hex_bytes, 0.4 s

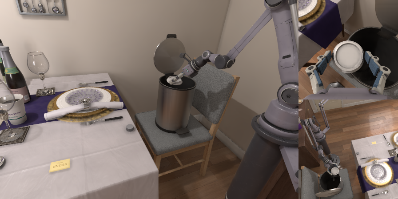R 174 381 930, -57 73 37, 54 0 84, 95. Camera 504, 3 49 87, 100 -6 0

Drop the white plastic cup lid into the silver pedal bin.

7ABC2992269580197E286
